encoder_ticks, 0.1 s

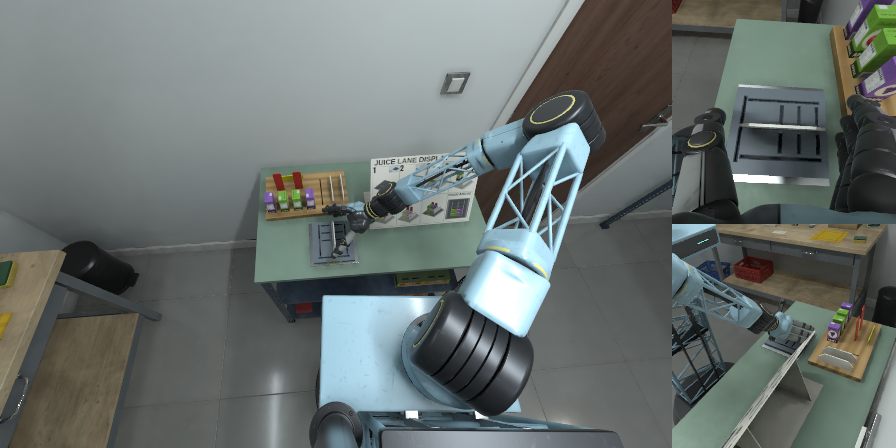R joints 36 79 40 118 5 8 -29, 527 216 83, -7 70 -71, 100 10 -1, 152, tips 0 -93 176, 30 91 178, 0 90 178, -30 91 178. Torso joints 796. Base. Camera 6 204 1070, 49 0 -87, 1 -100 0
2453,2951,2501,3388,2100,2144,1719,152,0,-93,176,30,91,178,0,90,178,-30,91,178,796,0,0,2048

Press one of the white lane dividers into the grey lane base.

2425,2930,2489,3380,2095,2163,1721,151,0,-88,176,30,85,178,0,84,178,-30,85,178,796,0,0,2048
